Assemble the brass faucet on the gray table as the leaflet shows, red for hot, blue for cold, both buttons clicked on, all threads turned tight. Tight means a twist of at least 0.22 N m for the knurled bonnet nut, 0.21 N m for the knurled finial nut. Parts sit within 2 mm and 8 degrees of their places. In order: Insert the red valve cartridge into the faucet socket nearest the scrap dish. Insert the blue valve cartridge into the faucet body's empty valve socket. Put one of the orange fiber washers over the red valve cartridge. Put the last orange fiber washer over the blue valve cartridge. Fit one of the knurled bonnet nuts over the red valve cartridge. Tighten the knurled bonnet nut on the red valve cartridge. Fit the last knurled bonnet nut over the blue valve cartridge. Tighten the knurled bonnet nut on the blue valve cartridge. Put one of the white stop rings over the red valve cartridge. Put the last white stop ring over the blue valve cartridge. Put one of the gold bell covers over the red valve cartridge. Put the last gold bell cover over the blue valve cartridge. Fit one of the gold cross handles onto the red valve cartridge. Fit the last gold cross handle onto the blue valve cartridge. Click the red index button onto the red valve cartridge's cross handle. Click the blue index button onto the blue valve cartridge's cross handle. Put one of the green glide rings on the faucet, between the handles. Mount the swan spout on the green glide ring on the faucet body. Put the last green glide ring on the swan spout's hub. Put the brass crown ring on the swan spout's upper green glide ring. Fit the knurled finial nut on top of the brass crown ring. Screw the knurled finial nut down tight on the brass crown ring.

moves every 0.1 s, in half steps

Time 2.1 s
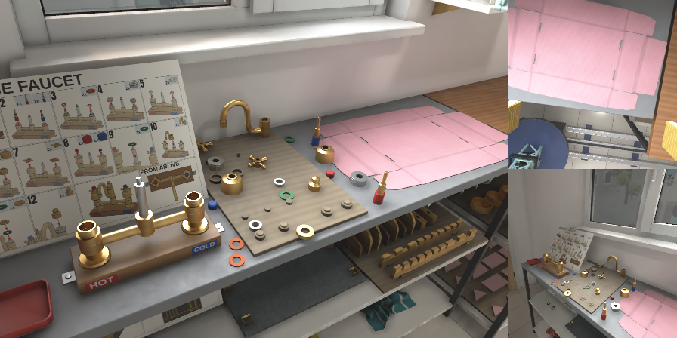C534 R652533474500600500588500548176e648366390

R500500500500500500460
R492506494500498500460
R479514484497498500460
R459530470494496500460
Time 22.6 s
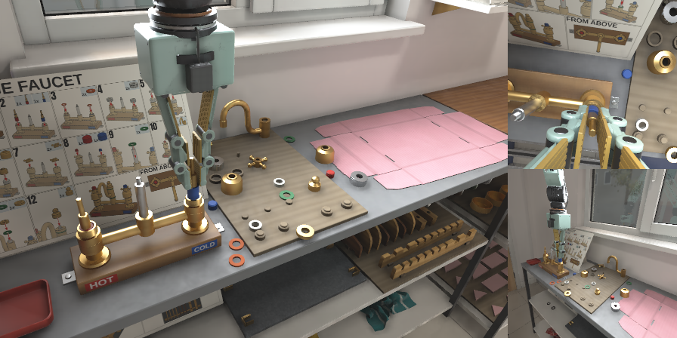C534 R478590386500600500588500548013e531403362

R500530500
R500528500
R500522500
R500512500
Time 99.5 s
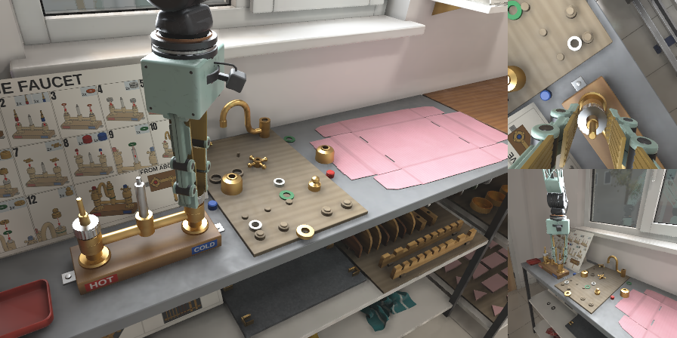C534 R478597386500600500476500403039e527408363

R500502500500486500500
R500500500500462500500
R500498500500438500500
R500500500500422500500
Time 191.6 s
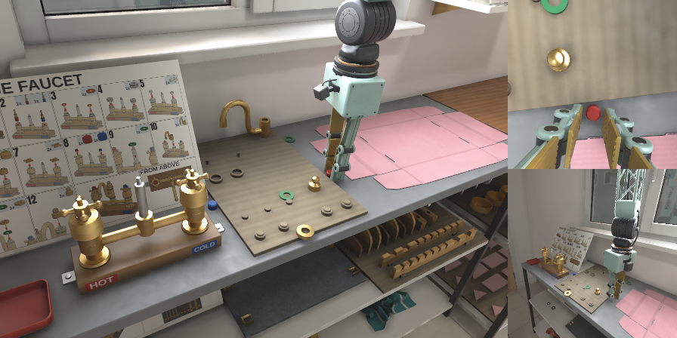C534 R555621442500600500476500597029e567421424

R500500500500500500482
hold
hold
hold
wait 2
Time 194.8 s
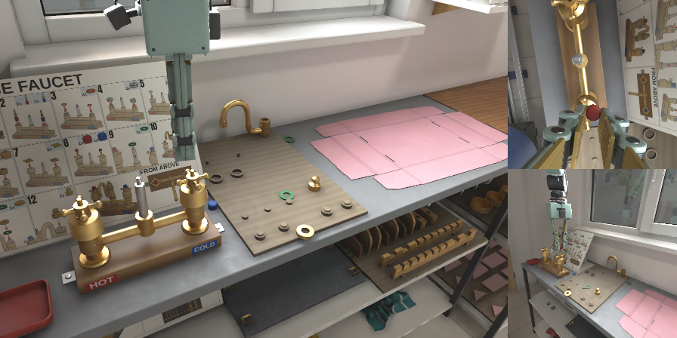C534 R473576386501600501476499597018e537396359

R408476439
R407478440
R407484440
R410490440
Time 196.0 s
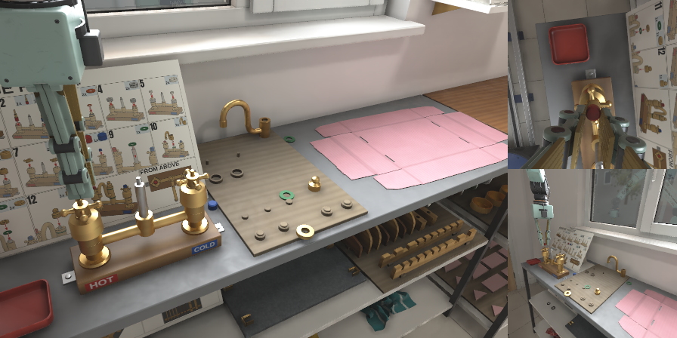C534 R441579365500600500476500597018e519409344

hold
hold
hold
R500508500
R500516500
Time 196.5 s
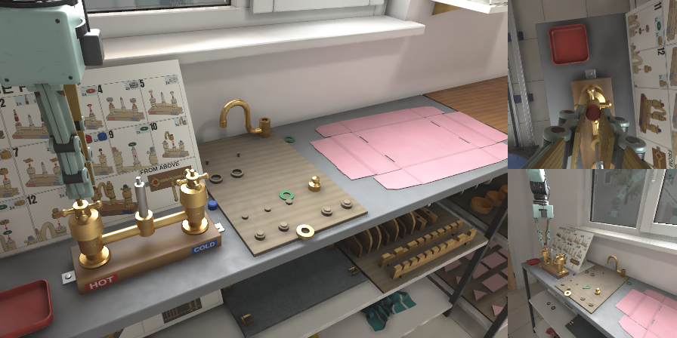C534 R441580365500600500476500597018e519409344

R500520500
R503516500
R501514501
R500516500
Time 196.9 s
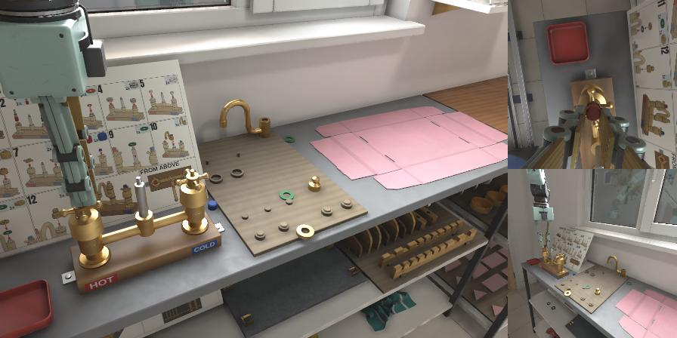C534 R441583365500600500476500597018e518411344

R500516500
R500514500
hold
hold
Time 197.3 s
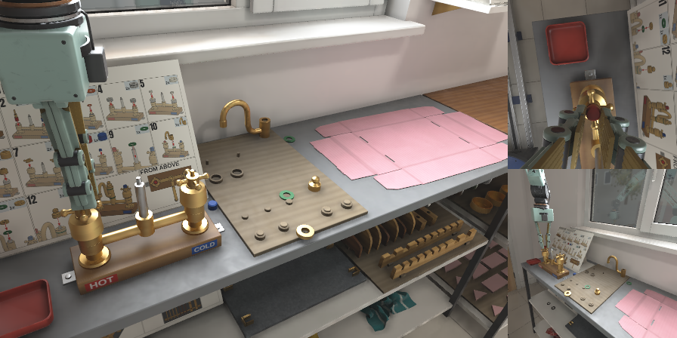C534 R441584365499600500476500597018e517412345

R501508499
R501504499
R500500500
R501498501
R501496501
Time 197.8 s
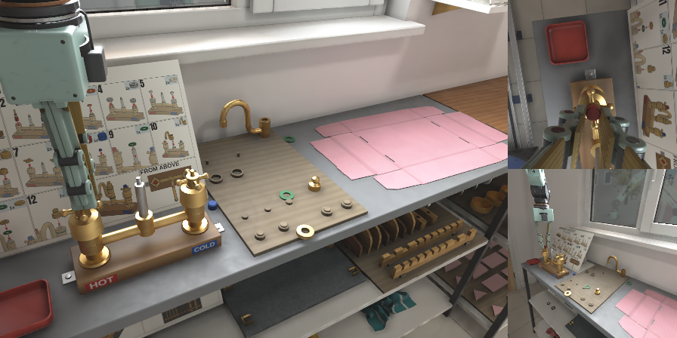C534 R441584365500600500476500597018e517412344

hold
R500496500
hold
R500496500500500500510
R500496500500500500507
hold
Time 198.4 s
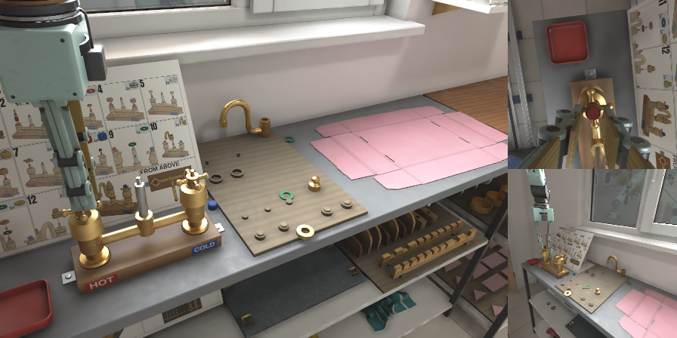C534 R441584365500600500476500597029e517412344

hold
R500500500
R500488500
R503474503
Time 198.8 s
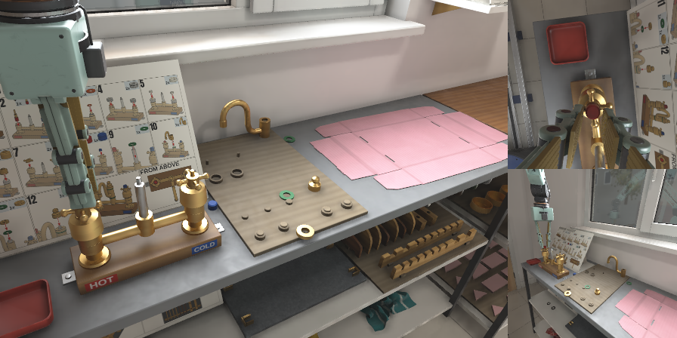C534 R441582365500600500476500597026e518411344

R514460511
R527456524500500500504
R544452544500496500500
R559452560499494499500
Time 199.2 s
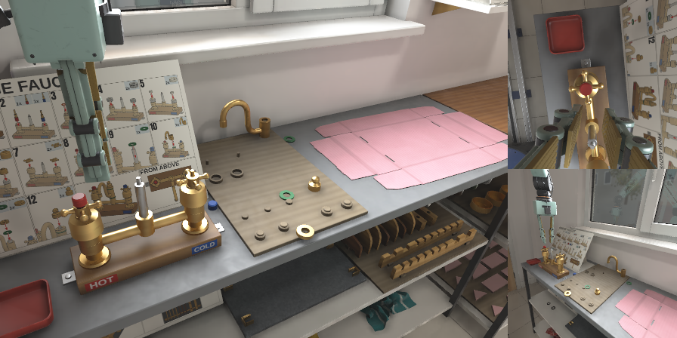C534 R447573371499600500474499597030e525404346

R569462570499490499500
R573476574500490497500
R575494575500488497500
R575510575500488497500
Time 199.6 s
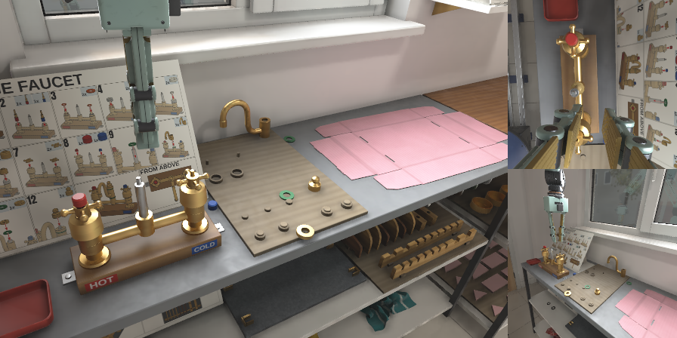C534 R463569387498600499466500594030e535396355

R572530572500488497500
R566548567503490497500
R559566560503490497500
R551578551503488497500
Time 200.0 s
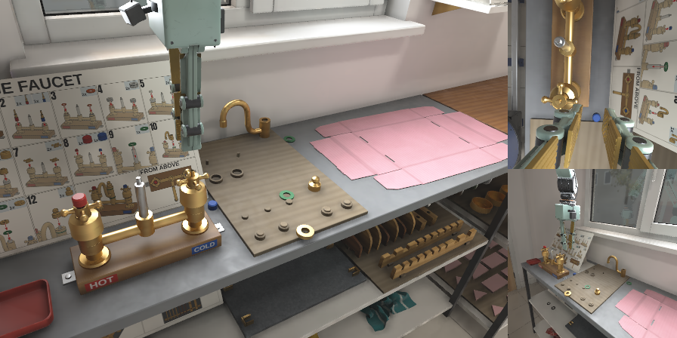C534 R476580401499600499459500591030e538398367

R539590540501488499500
R530598530501490499500
R521594518503492500500
R513588513
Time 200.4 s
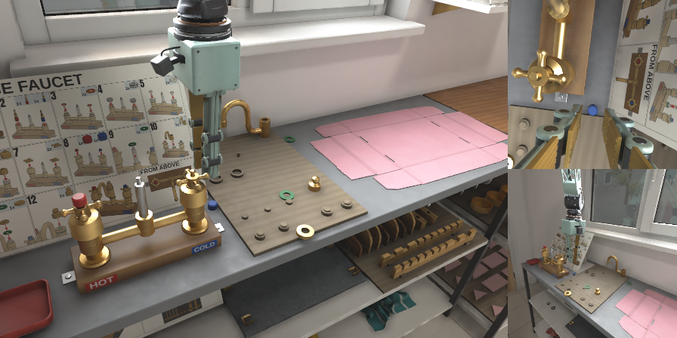C534 R482600406500600499453501588030e532410377

R506570506503498500500
R501552501
R501536499
R499526499
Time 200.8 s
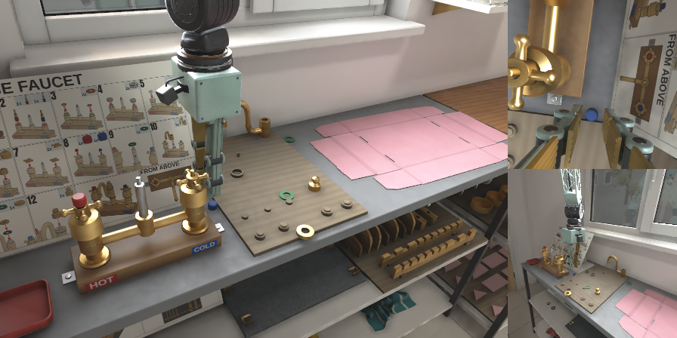C534 R482610407500600499452501588030e527419380

R500514500
hold
hold
R500500500
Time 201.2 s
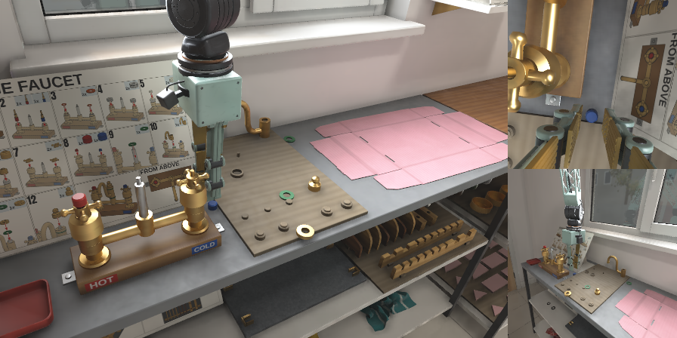C534 R482611407500600500452500588030e527420381

hold
R499510499
R499518499
R500528500
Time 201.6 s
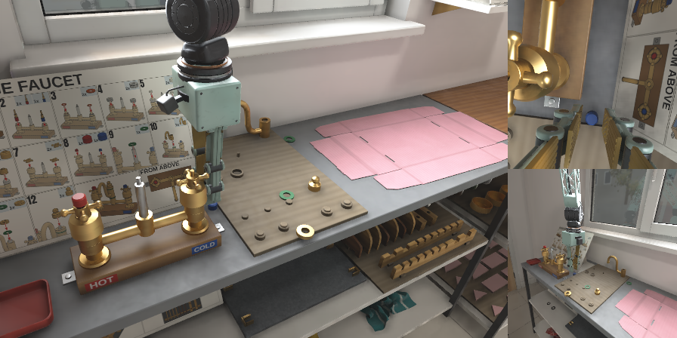C534 R482614407500600500452500588030e526422381

R500530500
R500532500
R500528500
R500518500
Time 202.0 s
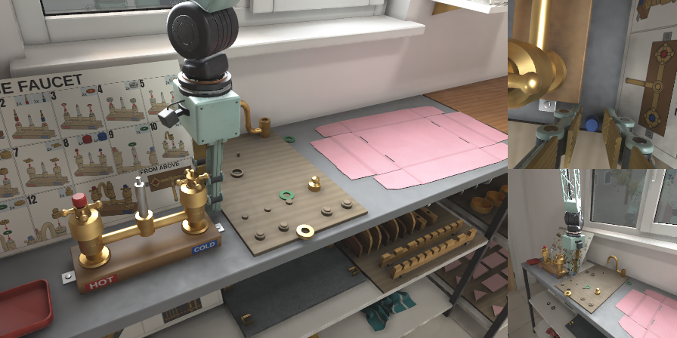C534 R482620407500600500452500588030e523427383

R499512501
hold
hold
R501500499501500501481
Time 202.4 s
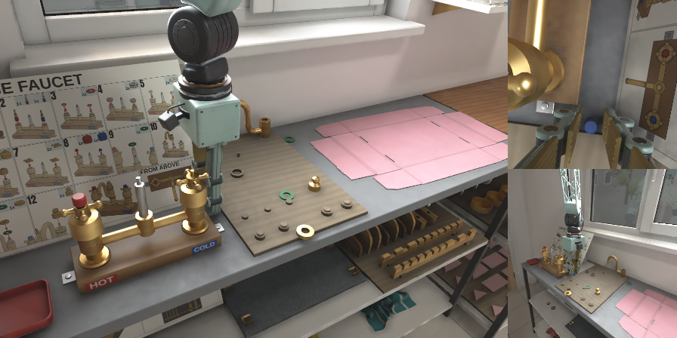C534 R482621407500600500452500588030e522428383

hold
hold
hold
hold
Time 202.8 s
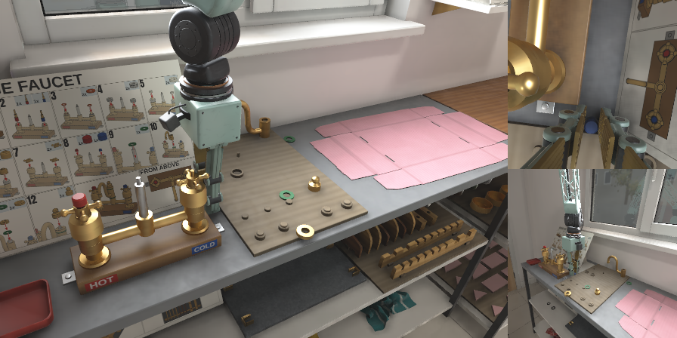C534 R482621407500600500452499588018e523428383

hold
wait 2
R500482500
R500460500
R500428497
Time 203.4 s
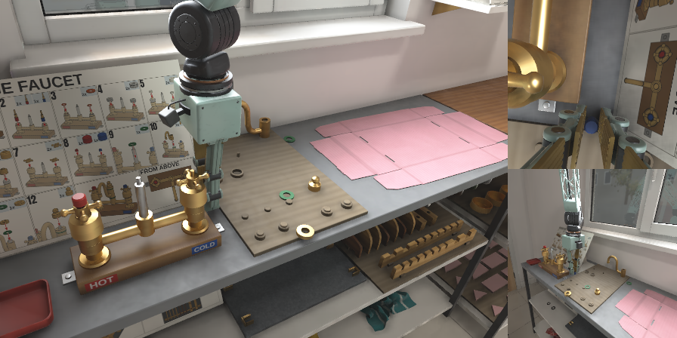C534 R482617407499600501452499588018e524425382

R497408494
R496394487
R494390480
R492394472
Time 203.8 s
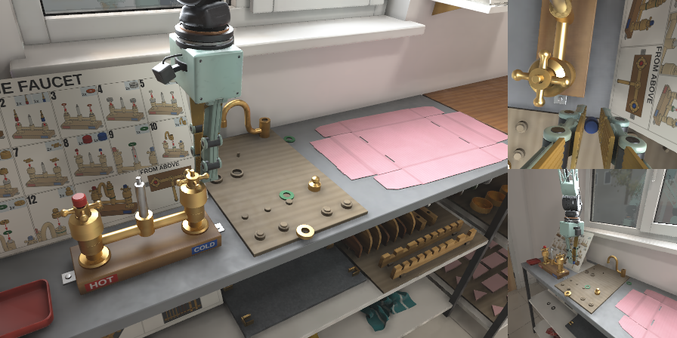C534 R481596404498600501452498588018e533409375

R489398460
R485410445
R482424433
R481448435
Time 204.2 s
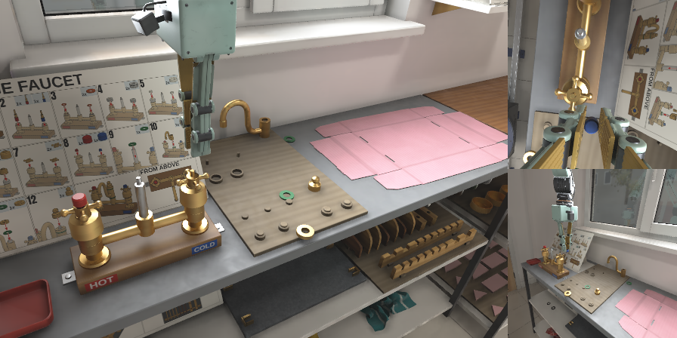C534 R479577394499600501452498588018e539395363

R482474445
R487502462
R493520479
R497528492
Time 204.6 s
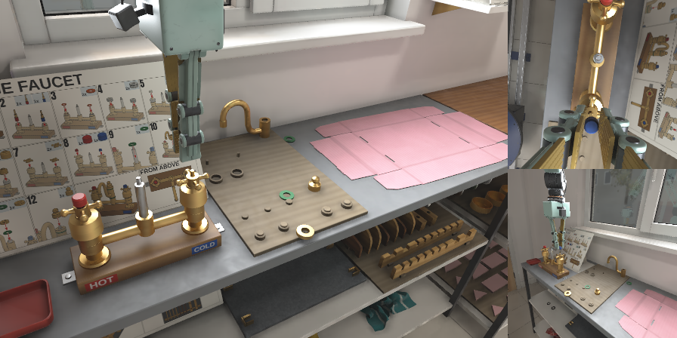C534 R476576385500600501452499588018e538394357

R499526499
R500516500
hold
hold
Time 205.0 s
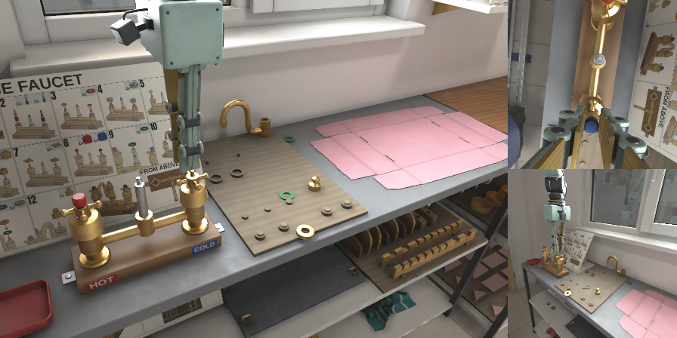C534 R476579385500600500452500588018e536396358

hold
R500510500
R500518500
R500520500
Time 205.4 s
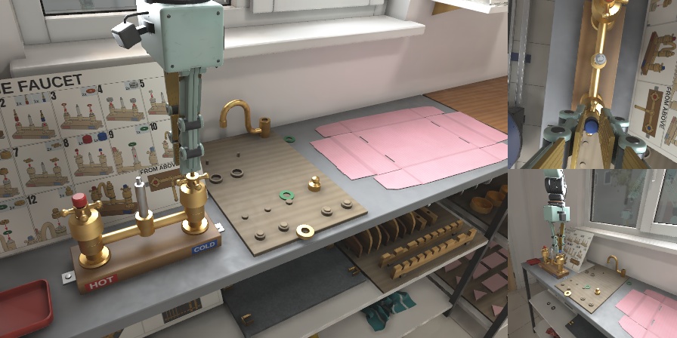C534 R476581385500600500452500588018e535397359

R500516500
R500512500
R500514500
R500514500
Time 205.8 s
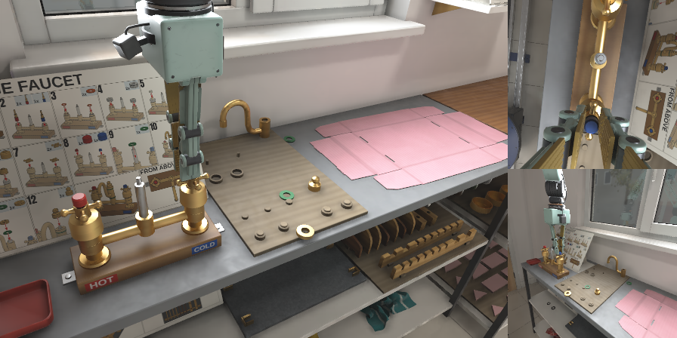C534 R476584385500600500452500588018e534399359

R500514500
hold
hold
R501508501
R501504501
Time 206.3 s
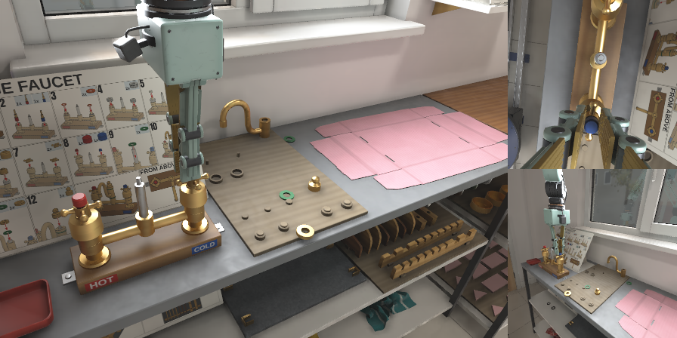C534 R476584385500600500452499588018e533400359

R500500500
R500498500
hold
R500496500
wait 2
R500496500499500499510
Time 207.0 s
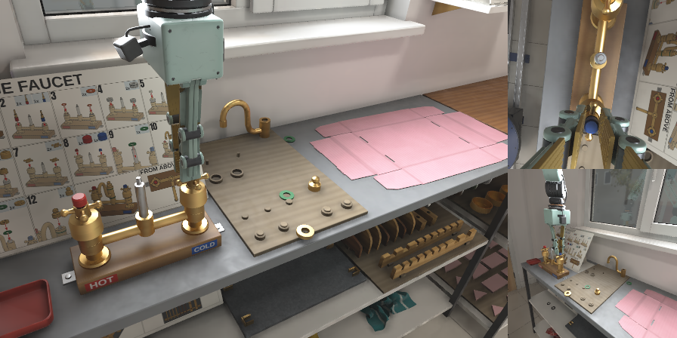C534 R476584385500600500452500588018e533399359

R500496500499500499507
hold
hold
hold
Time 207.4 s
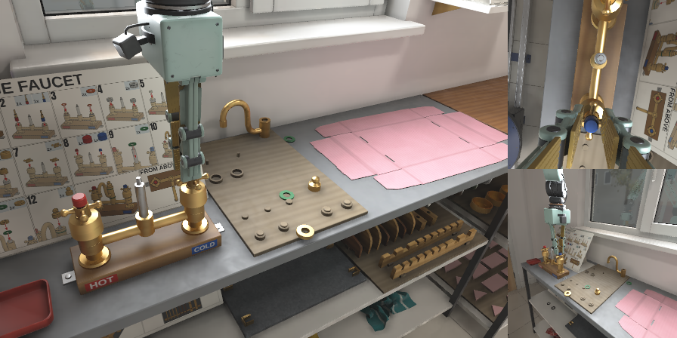C534 R476584385500600500452500588026e534399360

hold
R503492500
R503474500
R510464507500498500500
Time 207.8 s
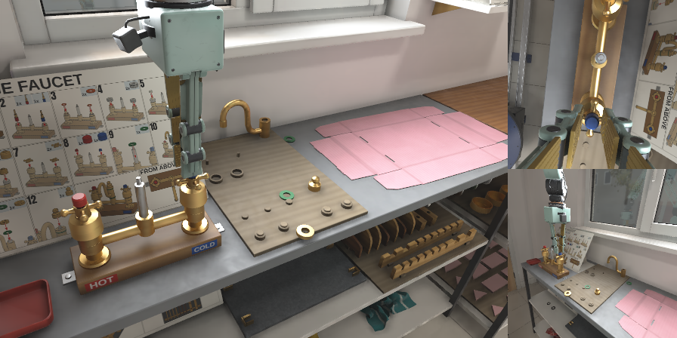C534 R477580385500600500452500588026e535398359

R523466517500496500500
R544486530500488500517
R568506546500478500500
R582524557500470500500
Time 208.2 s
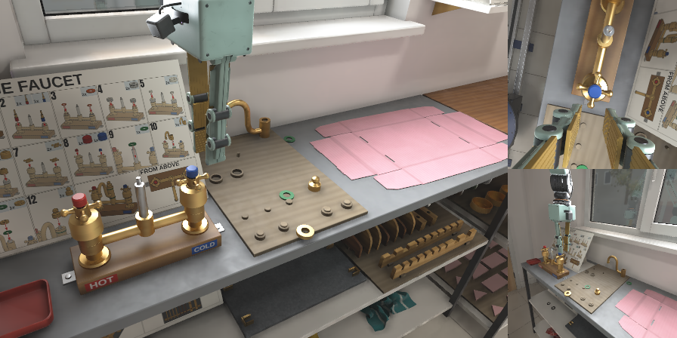C534 R487579392499600500442500582039e541393363

R589536561500466500500
R590544560501462499500
R587548560501462499500
R586552558500462497500
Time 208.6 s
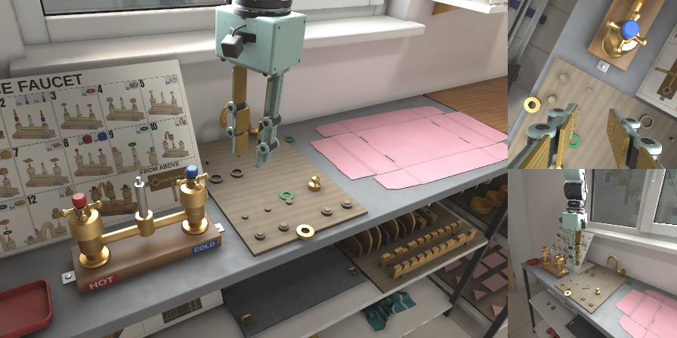C534 R506588405499600499422499563043e547396376

R585556557501462496500
R579560554503466497500
R573560548504472499500
R558556538503480500500
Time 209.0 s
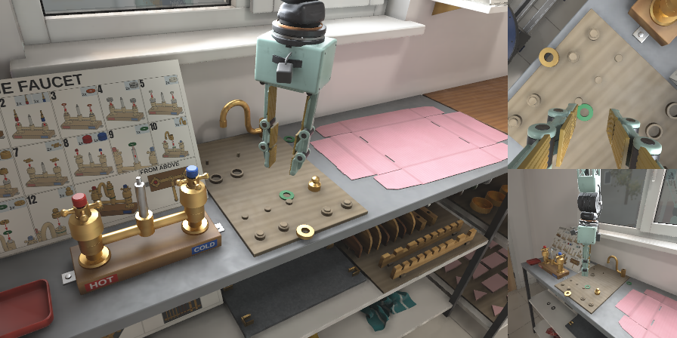C534 R522601416499600499410499543043e550403391

R537548523501490499500
R517540511
R504532504503500497500
R503522500
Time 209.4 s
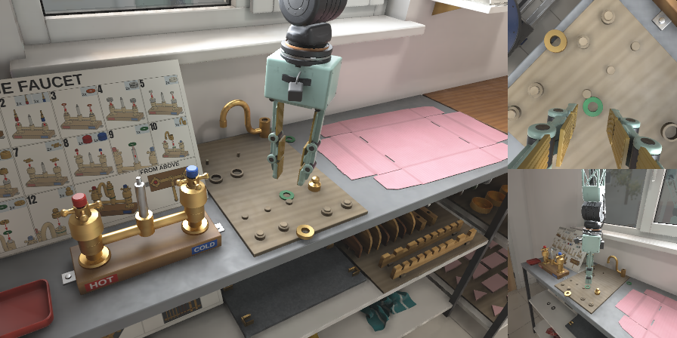C534 R525609419500600499408500540043e549410398

R500510500
hold
hold
hold
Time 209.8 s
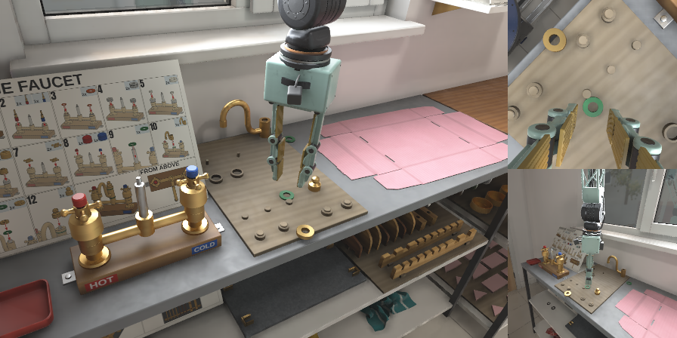C534 R525609419500600500409500540043e548411398

R500508500
R499518499
R499530499
R500532500
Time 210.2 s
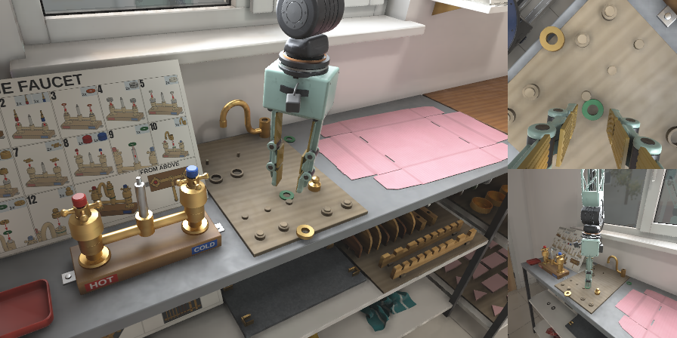C534 R525614418500600500408500540043e546414400

R500530500
R500526500
R500518500
R499510501
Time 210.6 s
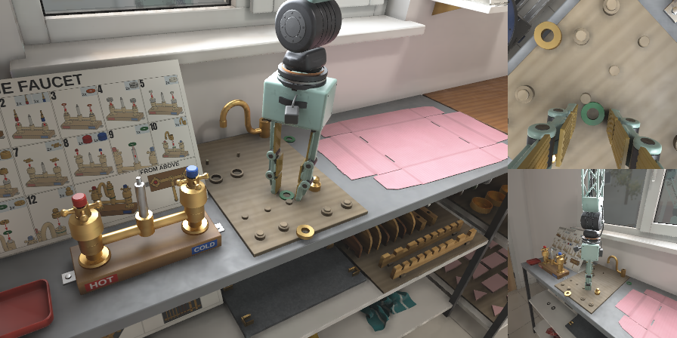C534 R525619419500600500409500540043e544418402

R500506500
hold
hold
hold
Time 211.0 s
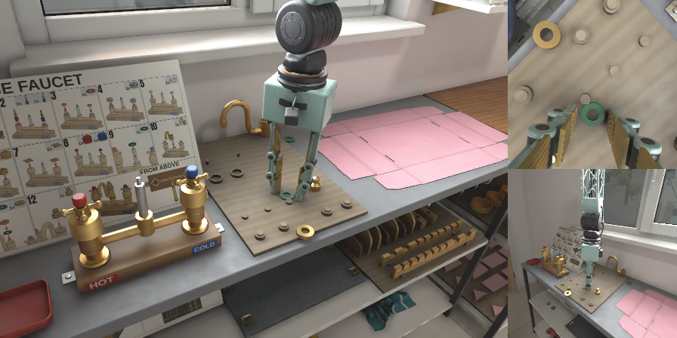C534 R525619419500600500409500540043e543419402

R500500500500500500485
R500502500
hold
hold
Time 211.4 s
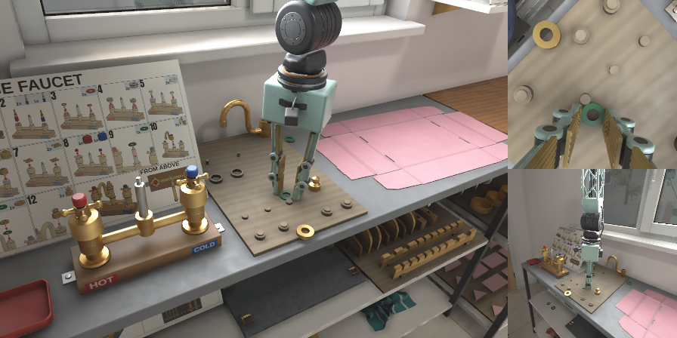C534 R525619419500600500409500540031e543419402

hold
hold
R500500500500500500495
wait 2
R500486500
R499470499
R490458493
R477452486
